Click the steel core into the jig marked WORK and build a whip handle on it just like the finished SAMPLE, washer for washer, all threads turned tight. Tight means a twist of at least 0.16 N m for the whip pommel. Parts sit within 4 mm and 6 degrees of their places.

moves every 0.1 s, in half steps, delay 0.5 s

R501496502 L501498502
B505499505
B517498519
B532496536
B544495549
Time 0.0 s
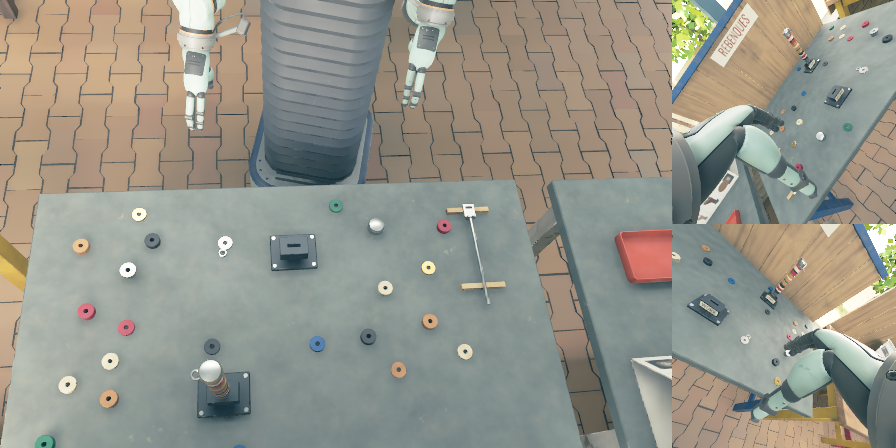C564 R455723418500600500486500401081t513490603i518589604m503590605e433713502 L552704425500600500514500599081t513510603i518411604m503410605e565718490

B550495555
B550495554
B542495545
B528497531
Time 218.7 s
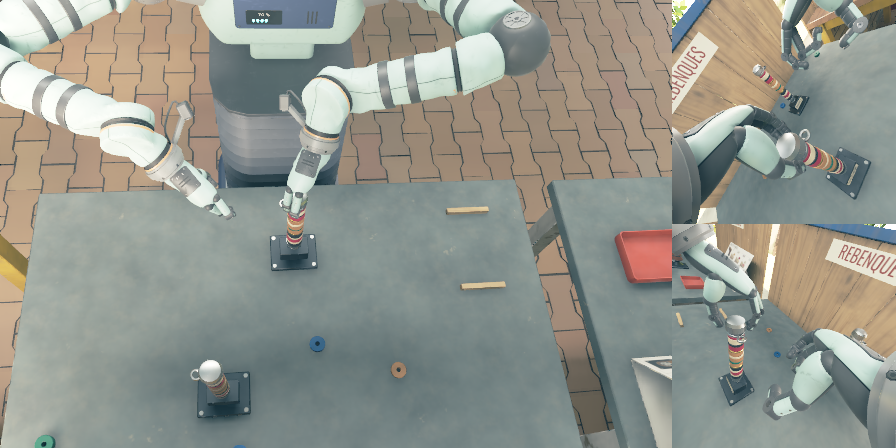C564 R470716364539588526556500417028t513511590i513567592m505537563e374679407 L501719368499600501519499598039t513487604i520435605m505435605e576647400

L501498502t500499500
Lt500495500i500502500m500502500
Lt500498500i500501500
L501498502t500497500
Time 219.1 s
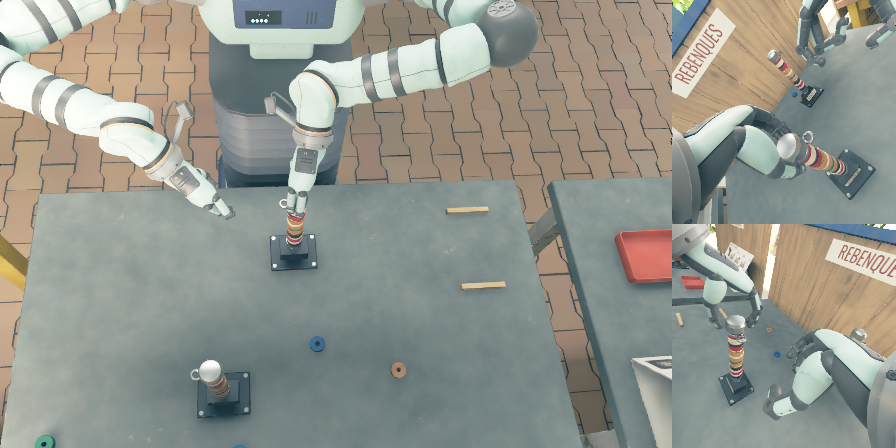C564 R470716364539588526556500417028t513511590i513567592m505537563e374679407 L502719368499600500510500600039t513487604i520435605m505435605e573645400

Lt500494499i500503500m500503499
Lt501489498i499505500m500505499
Lt501491498m500504499
Lt501490498m500504499
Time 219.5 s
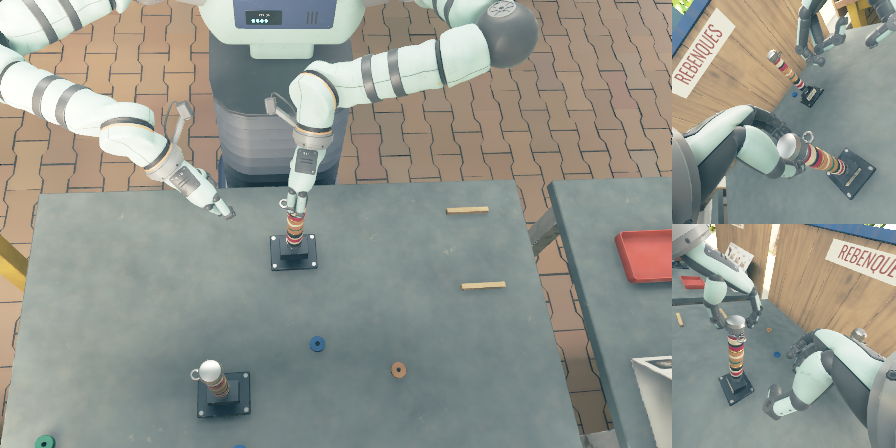C564 R470716364539588526556500417028t513511590i513567592m505537563e374679407 L501719368500600500510500600035t513484605i520436605m505437605e572645400

L501496502500502500500t501490498i500504499
L501496502500516500500t501488498i500506499m500506499
L501496502500536500500
L501498502500562500500
L502498504500584500500m500505499
L504498503501594502500
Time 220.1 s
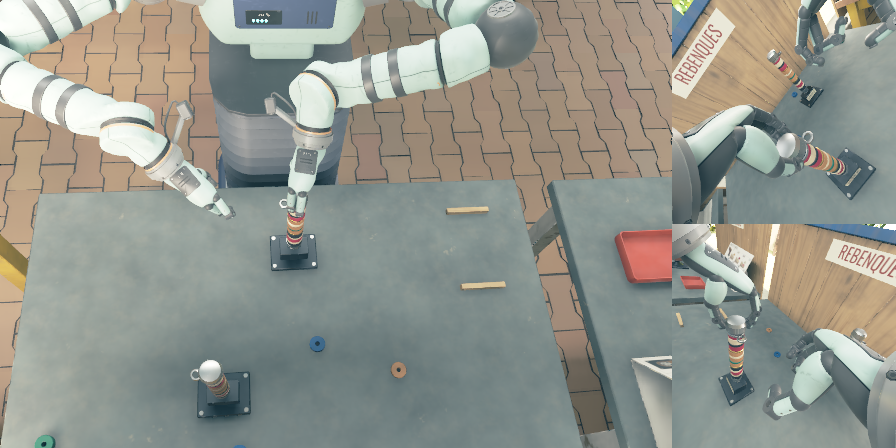C564 R470716364539588526556500417028t513511590i513567592m505537563e374679407 L501719368500600500510500599032t513482604i519438605m505438605e572645400

L504498503501598502500
L502498504501598502500
L501498502501596502500
L501498502501596502500
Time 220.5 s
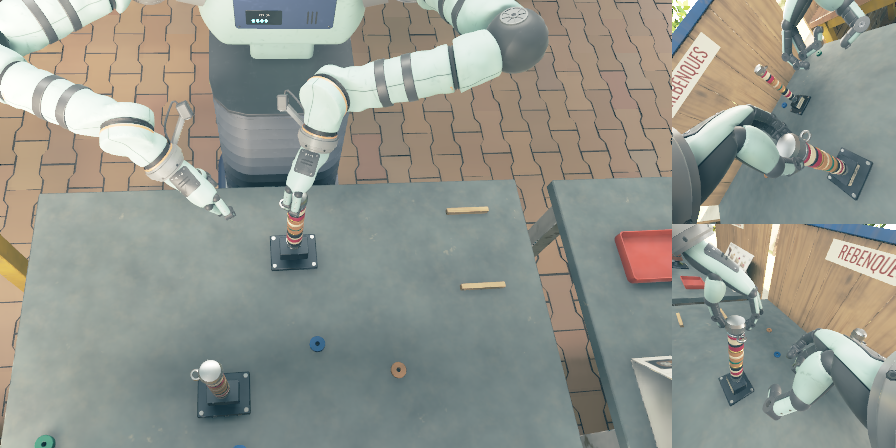C564 R470716364539588526556500417028t513511590i513567592m505537563e374679407 L501719368501600500544500590031t513482604i520439605m505439605e583651402

L502498504501598502500
L502498504500598500500t499489498
L502498504500596500500
L500498504500586500500
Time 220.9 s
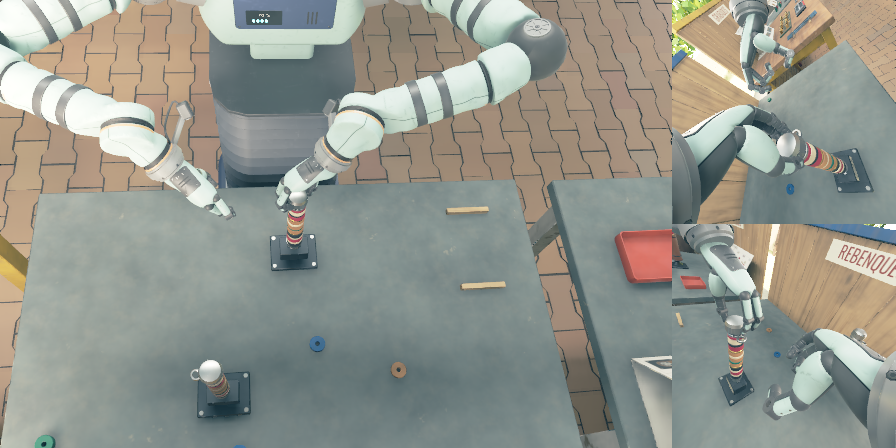C564 R469716364539588526556500417028t513511590i513567592m505537563e374679407 L502719368501600500593499538031t514482604i520438605m505438605e589660403

L502498504500570500500t500492498i500505499m501505498
L502498504500538500500t500497500i500502500m500502500
L502498504499506498500t501500500i500499500m500499500
L504498504499476498500t500501500i500498500m499498500
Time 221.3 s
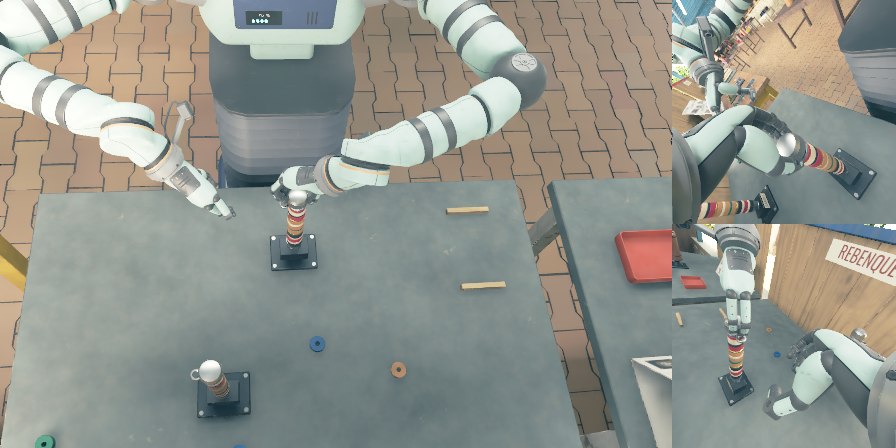C564 R470716364539588526556500417028t513511590i513567592m505537563e374679407 L502719368500600500594500466031t513481604i520437605m505438605e581672397

L504498504500450500500t500501500i500497500m500497500
L504498503500428500500t500502500i500497500m500497500e551484522
L502496504500414500500i500497500
L502496504498406501500t500503500i500499500
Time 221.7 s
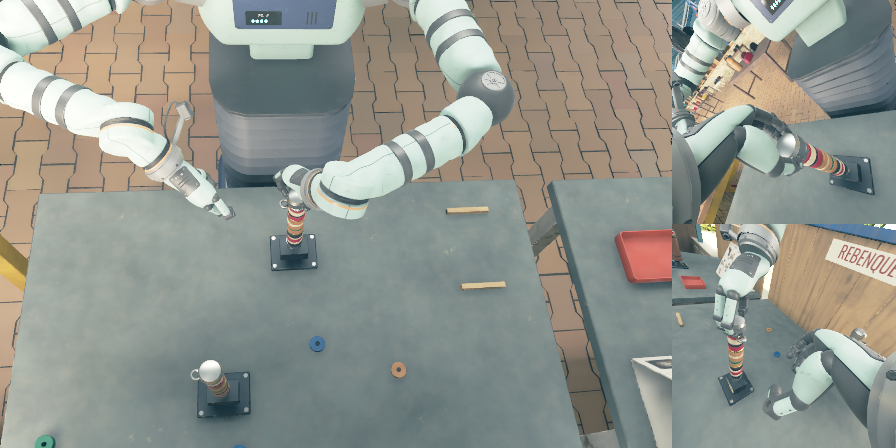C564 R469716364539588526556500417028t513511590i513567592m505537563e374679407 L501719368499600501573501431032t512483605i520438605m505438605e574674394

L501496502498404501500
L499496503498406501500
L500496504500406500500m501500500
L500496504501406502500
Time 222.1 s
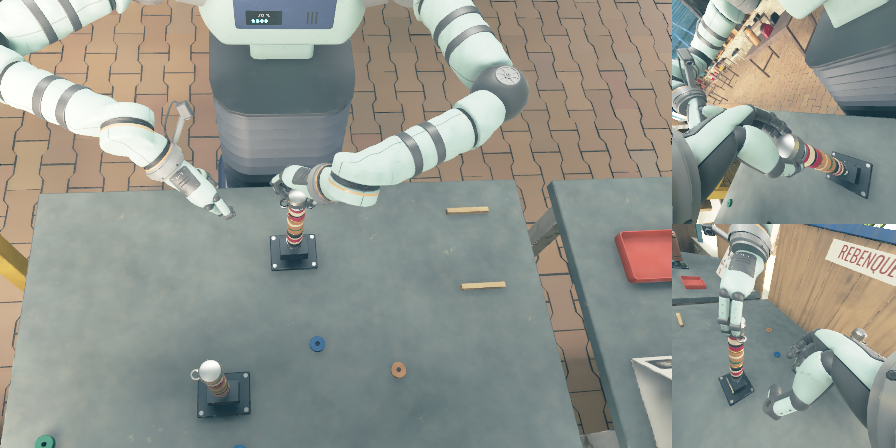C564 R470716364539588526556500417028t513511590i513567592m505537563e374679407 L502719368500600501594500467037t512484605i520435605m505435605e585670399

L499496503499404503500
L499496503498404501500
L500496500497408499500t500497500i500502500m500502500
L500496500497422499500m500501500
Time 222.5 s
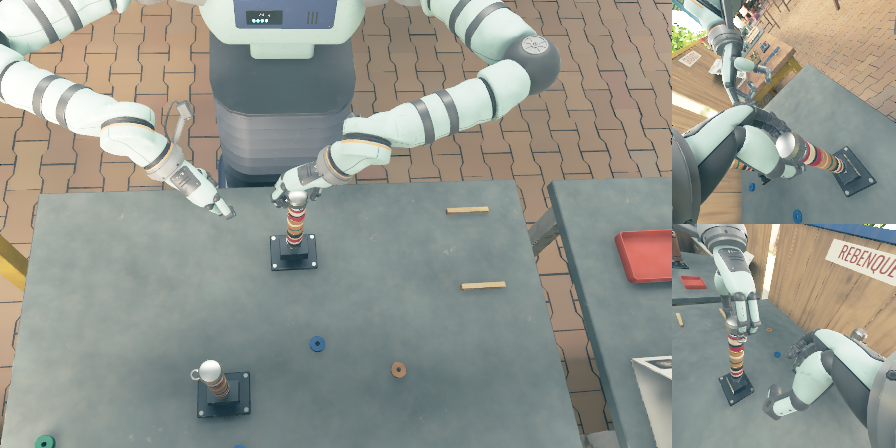C564 R470716364539588526556500417028t513511590i513567592m505537563e374679407 L502719368501600500593499537040t512487605i520434605m505434605e588656403

L499496503497440499500t501493499i500504499m500503499
L501496502497466499500t500499500i500501500m500501500
L503496501499488498500t501495499i500503499m500503499
Lt501491498i499504499m500504499
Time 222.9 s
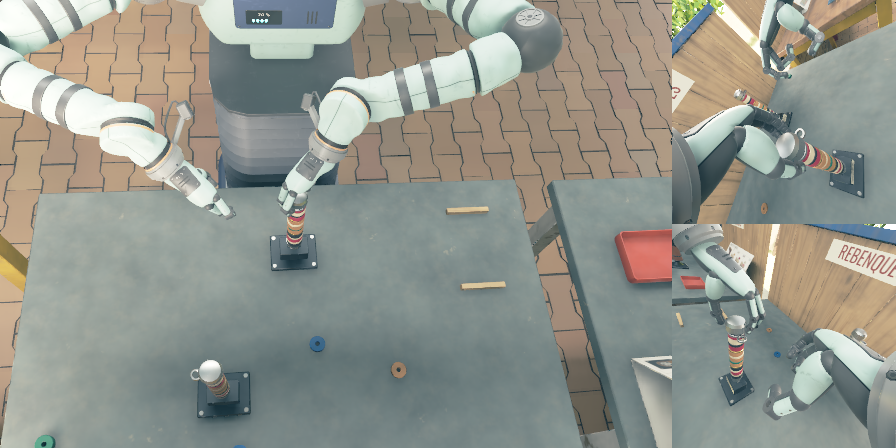C564 R470716364539588526556500417028t513511590i513567592m505537563e374679407 L502719368500600501546499589040t512487605i520434605m506434605e580648401

Lt501488498i499506500m500505499
Li499505500
L501496502500502500500t501488498i499506500m500505500
L501498502500516500500
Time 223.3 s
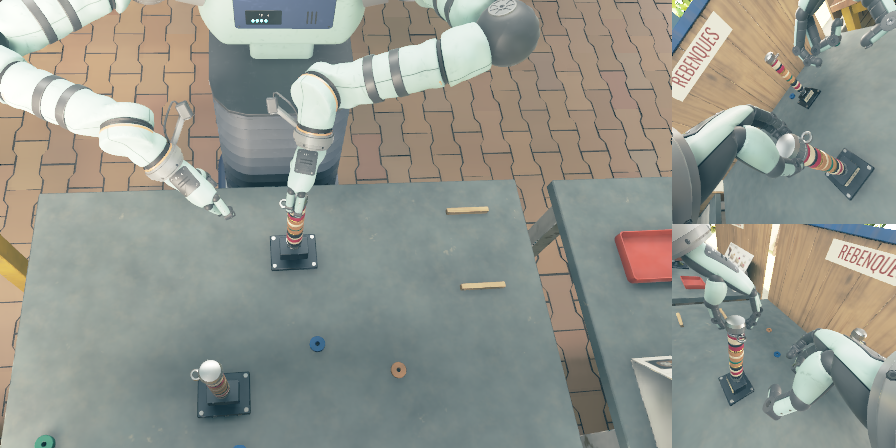C564 R469716364539588526556500417028t513511590i513567592m505537563e374679407 L501719368499600500511500599035t512484605i520437605m506436605e572644400

L501498502500536500500e531518505
L502498504500562500500i500505499
L502498504501584502500t500489498
L504498503501594502500t500490498m500503499
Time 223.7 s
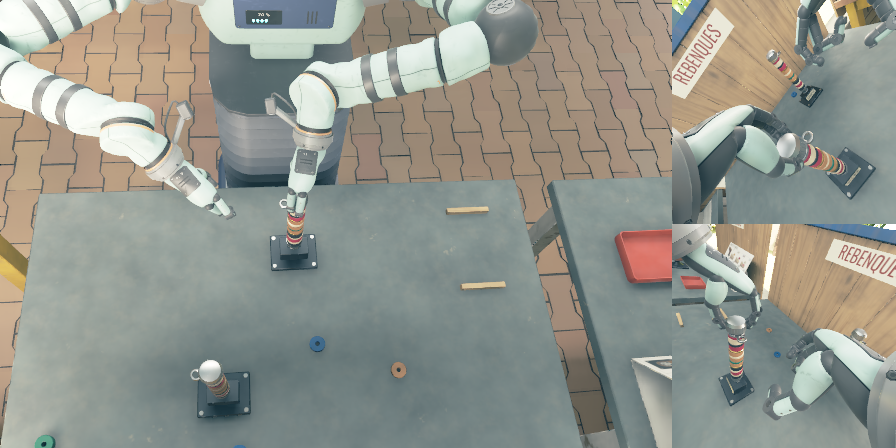C564 R470716364539588526556500417028t513511590i513567592m505537563e374679407 L501719368500600500511500599031t513482604i520438605m506439605e572644400

L504498503501594502500t500491498i500504499
L502498504501592502500t500492499
L501498502499590503500i499505499
L501498502501592502500t500490498i499507499m500505498
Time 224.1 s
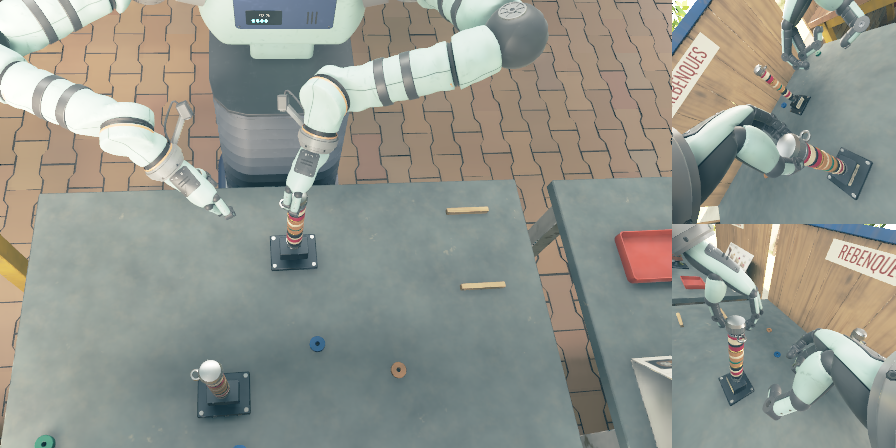C564 R470716364539588526556500417028t513511590i513567592m505537563e374679407 L501719368501600500545499590031t513482604i520438606m506439605e582649402

L502498504500596500500i499506499
L502498504500598500500t499490498
L502498504501598502500
L502498504501588502500t500490498m500506499e438524470
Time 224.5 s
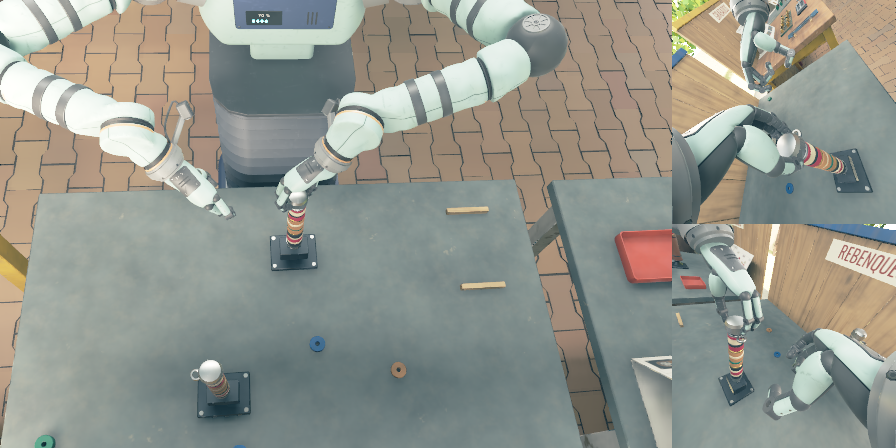C564 R469716364539588526556500417028t513511590i513567592m505537563e374679407 L502719368501600500592499540031t513482604i520438605m505438605e589658403

L502498504500574500500
L502498504497546499500
L502498504497518499500e481512494
hold
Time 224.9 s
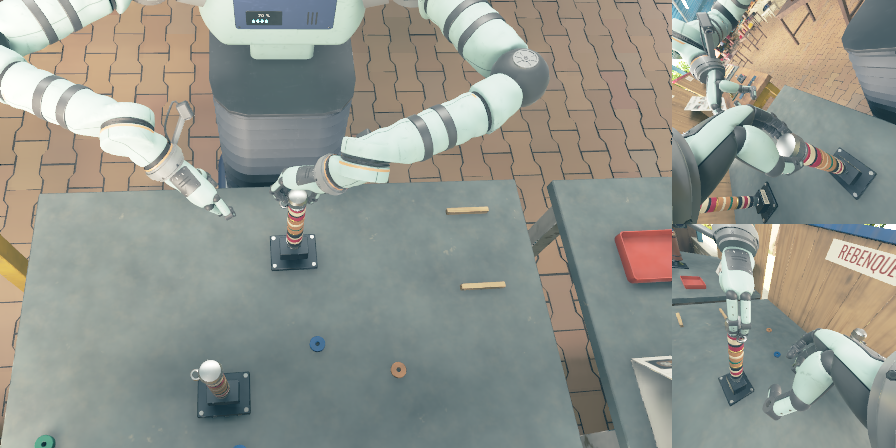C564 R470716364539588526556500417028t513511590i513567592m505537563e374679407 L502719368500600500592500461031t512481604i520438605m505438605e582671397

hold
L502498504500496500500t500491498i500505499m500504499
L502498504500488500500t500496500i500502500m500502500
L504498503500468500500t501500500i500499500m500499500
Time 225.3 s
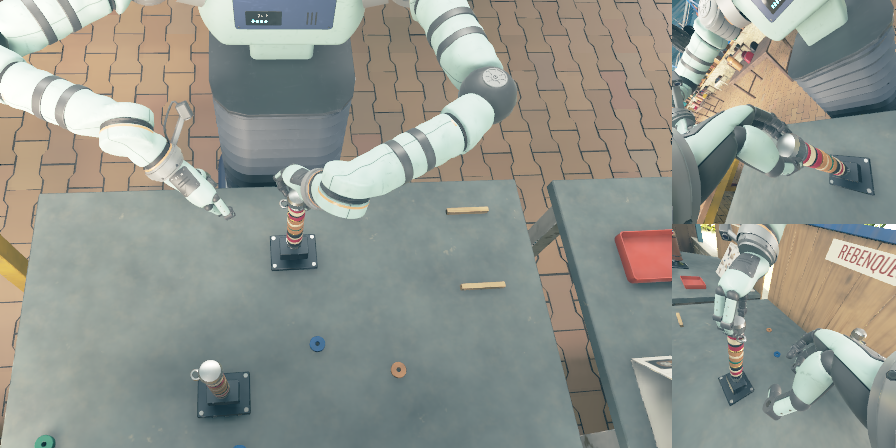C564 R469716364539588526556500417028t513511590i513567592m505537563e374679407 L501719368499600500572501430031t512481604i520438605m505438605e574673394

L502498504500446500500t501501500
L504498503500422500500t501501500i500498500m500498500
L504498503500404500500t501502500i500497500m500498500e560466531
L502496504500398500500t500502500i500496500m500497500
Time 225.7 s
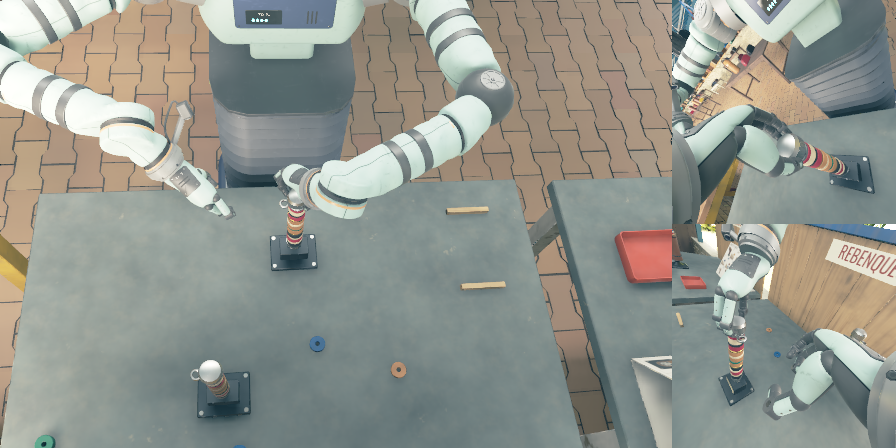C564 R470716364539588526556500417028t513511590i513567592m505537563e374679407 L501719368499600500573500432031t512482604i520438605m505438605e575673394

L502496504501398502500
L499496503499402503500t500502500i500499500
L499496503498406501500t500502500i500501500m500501500
L500496504500406500500m500501500
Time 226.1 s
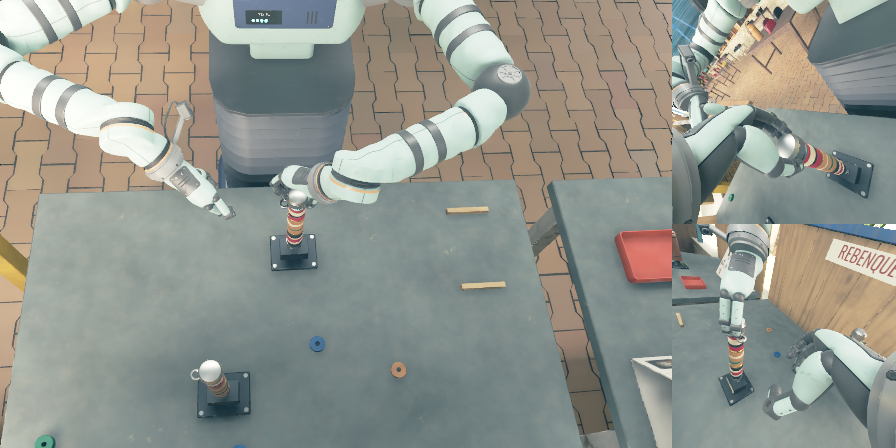C564 R470716364539588526556500417028t513511590i513567592m505537563e374679407 L502720368501600500596499472035t512484605i520436605m505436605e586669399

L499494503498404501500
L498494501498400501500
L498496501498398501500t501498500i500501500m500501500
L500496500497410499500t501497500
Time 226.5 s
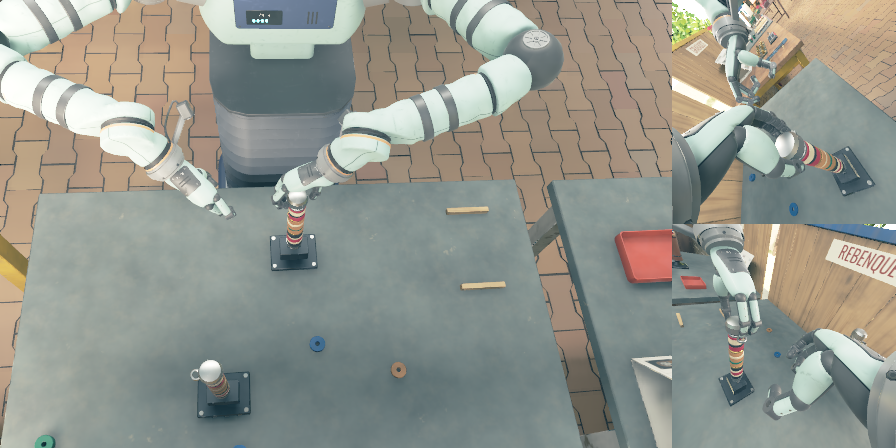C564 R470716365539588526556500417028t513511590i513567592m505537563e374679407 L502720368501600501589499546040t512486605i520433605m505434605e588654404

L500494500496430497500t501493499i499503499m500503499
L501496502498458496500t500498500i500503500m500502500
L502496504499484498500t500497500i500502500
Lt501493499i500503500m500503500
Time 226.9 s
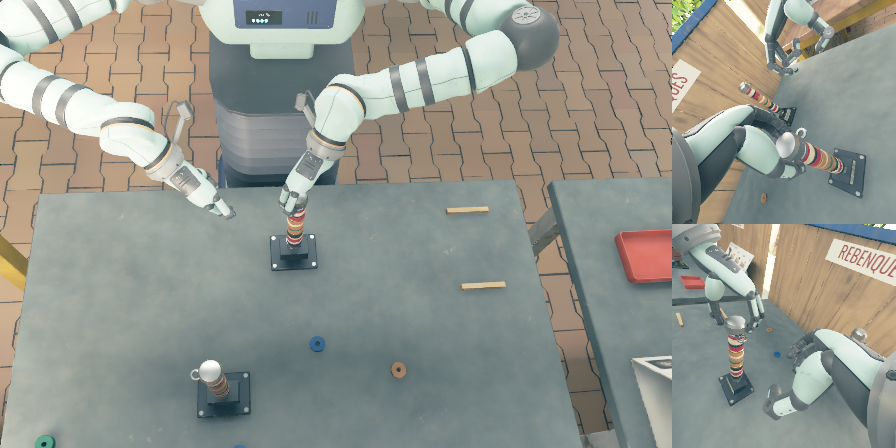C564 R470716364539588526556500417028t513511590i513567592m505537563e374679407 L501720368499600502536499593040t512487605i520434605m505435605e577646401

Lt501488498i499505500m500505499
hold
Lt501488497i499506499m500506498
L501498502500514500500t501487498i500507499
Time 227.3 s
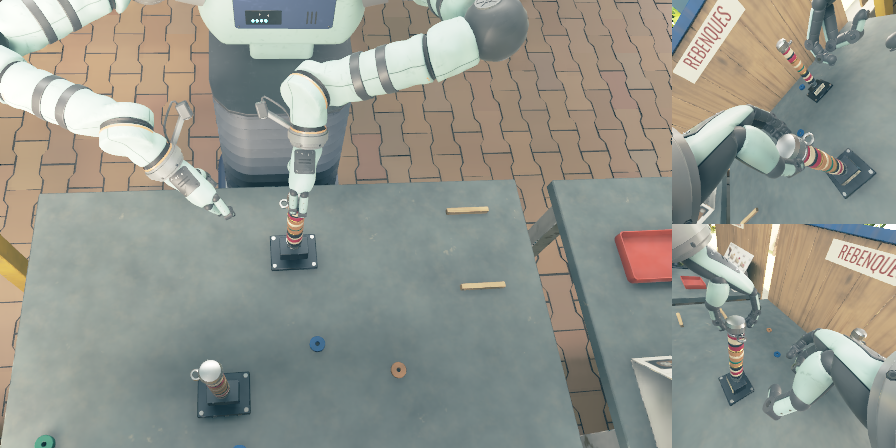C564 R469716364539588526556500417028t513511590i513567592m505537563e374679407 L501719368500600500493499600034t512484604i520437605m505437605e566641399

L503498501500534500500
L503498501500562500500m500506499
L502498504500588500500t500488497i499505499m500505499e580540514
L504498503501600502500t500490498i499504499m500504499
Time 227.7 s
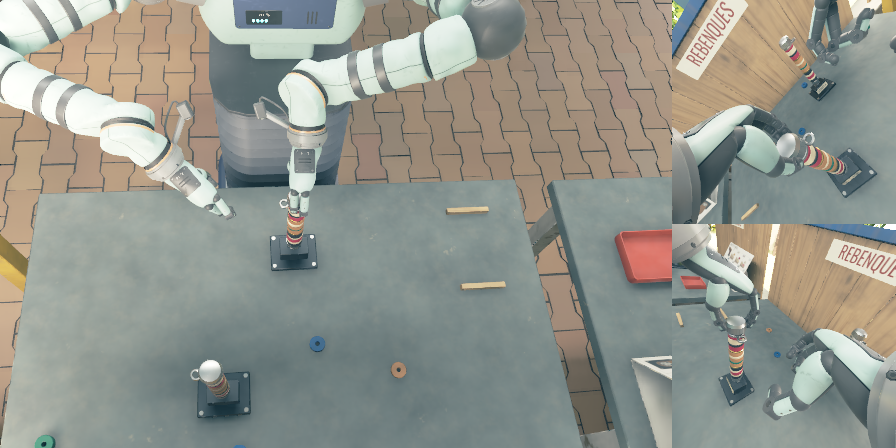C564 R470716364539588526556500417028t513511590i513567592m505537563e374679407 L501719368500600500493500600031t513482604i520438606m505438605e566641399

L502500504501600502500t500492498i499503499m500503499
L502500504499598503500t500494498
L501498502499598503500t499493498i500505499m500504499e534560501
L503498501501598502500t500489498i500507499m500506499
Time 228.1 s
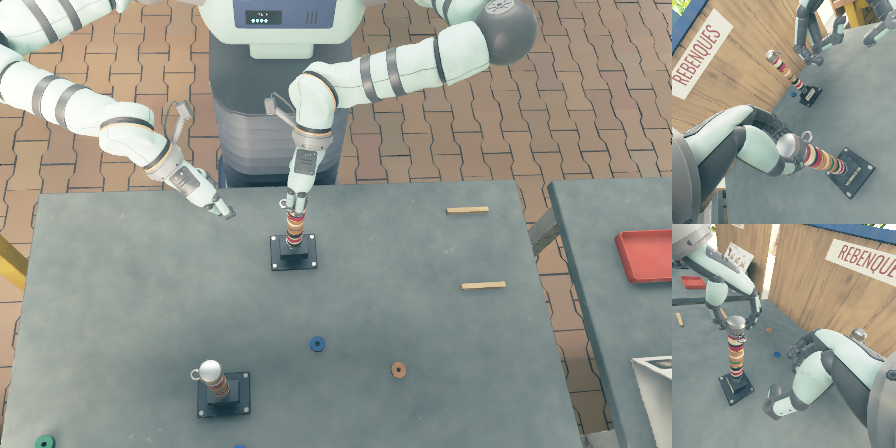C564 R470716364539588526556500417028t513511590i513567592m505537563e374679407 L501719368501600501527499596030t513482605i520439605m505439605e578647401

L503498501501600502500t500488498m500506499
L501498502501604502500i499507499
L502498504501606502500
L500498504501600502500
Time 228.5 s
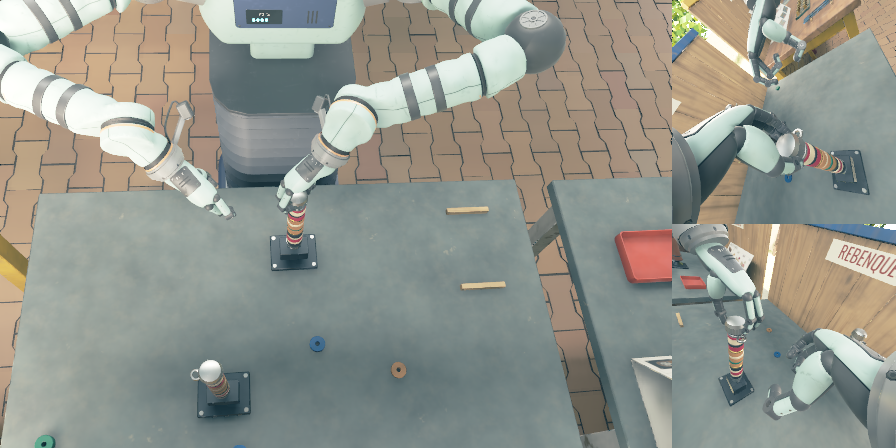C564 R469716364539588526556500417028t513511590i513567592m505537563e374679407 L501719368501600500590499544031t513482604i520438605m505438605e588656403

L500498504500586500500
L502498504500560500500t498494499i500504499m500503499
L503498505500524500500t498499500i500501500m501500500
L502498504499488498500t497501500i500499500m500499500
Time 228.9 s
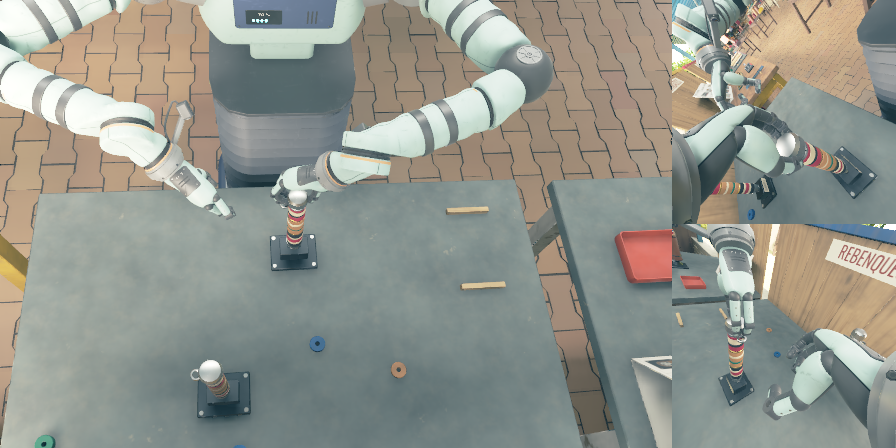C564 R470716364539588526556500417028t513511590i513567592m505537563e374679407 L502719368500600500595500469030t513481604i520438605m505438605e584671398

L501498502501458497500t497501500i500497500m500498500
L501498502502430499500t498502500i500497500m500497500e551486522
L501498502500408500500t499502500i500496500m500497500
L502496504498406501500i500498500
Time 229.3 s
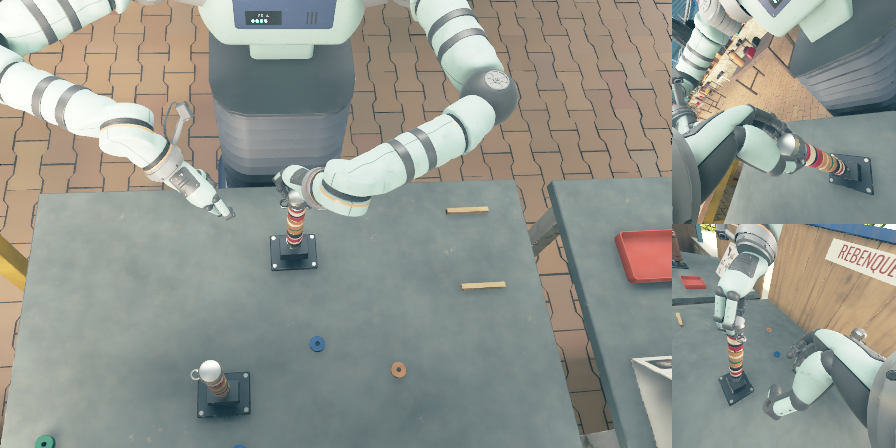C564 R469716364539588526556500417028t513511590i513567592m505537563e374679407 L502720368499600500573501431031t516481604i520438605m504438605e575674394

L503496505499422503500t500503500m500499500
L500496504500448504500t499502500
L499496503499476503500
Lt499501500
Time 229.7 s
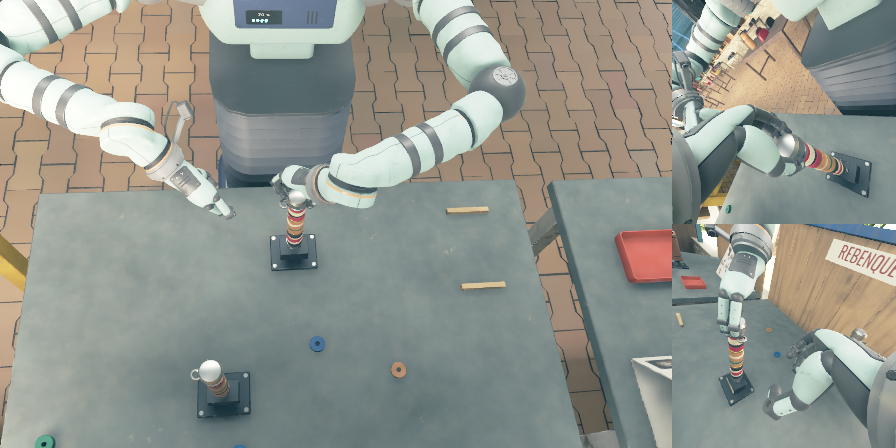C564 R470716364539588526556500417028t513511590i513567592m505537563e374679407 L502720368501600500593499464036t514484605i520435605m505435605e584670398

Lm501500500
L501496502500500500500
hold
hold
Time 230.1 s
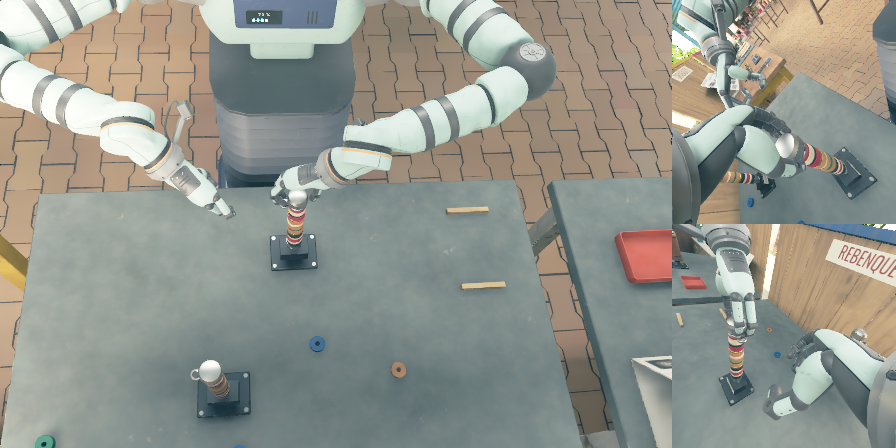C564 R470716365539588526556500417028t513511590i513567592m505537563e374679407 L501720368499600500599501514040t513486605i520434605m505434606e589664402

L501498502t500499500i500501500m500501500
L500498500t500492499i500504500m500504499
Lt500497500i500502500m500503500
Lt500495500i500505500m500505500
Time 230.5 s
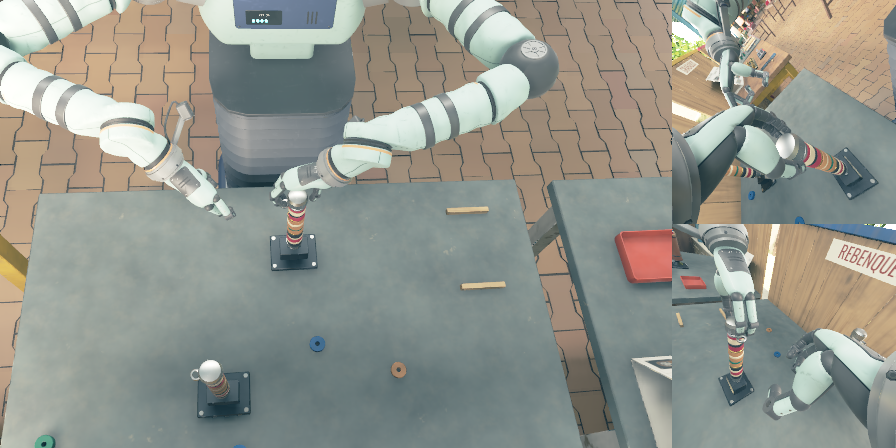C564 R470716364539588526556500417028t513511590i513567592m505537563e374679407 L502720368500600500599500515040t513487605i520434605m506434606e589664402

Lt500501500i500505500m500505500
Lm500503500
Lt501490498i499504499m500504498
Lt502476494i499509498m499509497
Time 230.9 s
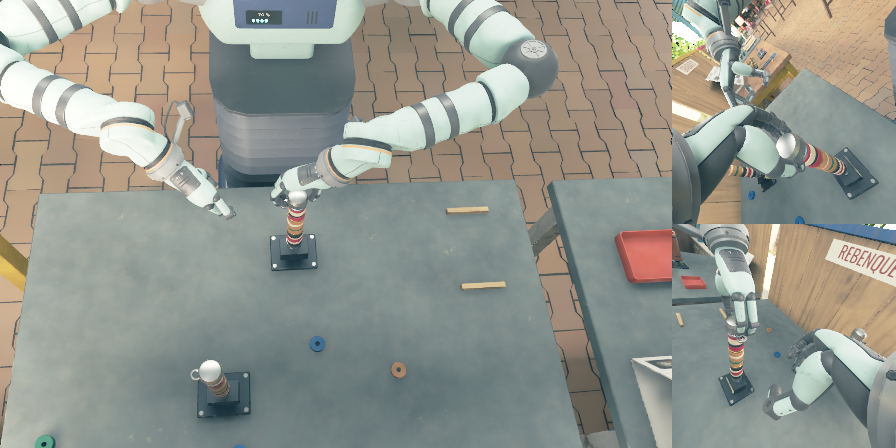C564 R470716364539588526556500417028t513511590i513567592m505537563e374679407 L501720368500600500599500515034t513483604i520436605m506437605e589664402

Lt504465487i498514496m499515494
L504496503500502500500i498515496
L501496502500516500500t504467487i498517495m500516494
L499496503500534500500e486518489
L499496503500556500500
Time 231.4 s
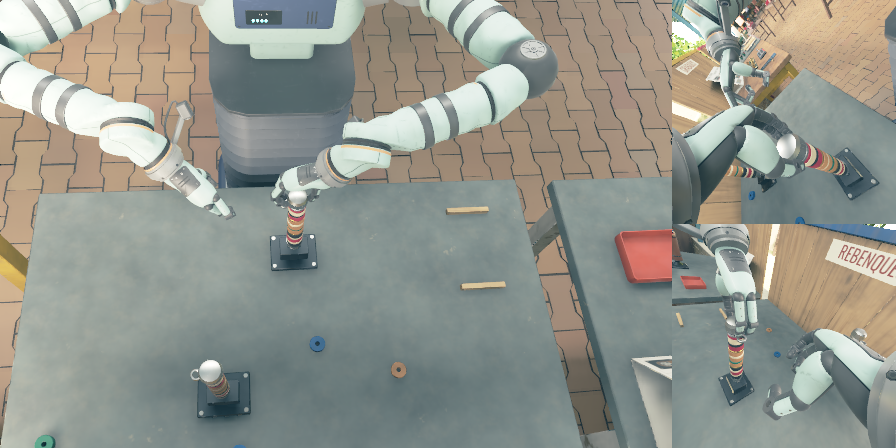C564 R469716364539588526556500417028t513511590i513567592m505537563e374679407 L501720368500600500599500515032t513483604i520439605m506439605e589664402

L500496504500572500500t500470489m500515495
L501496506500570500500t497471490i499516496m500513496
L501496506500562500500t495473490m500511496
L502496508500550500500t493475491i499514496m500510496
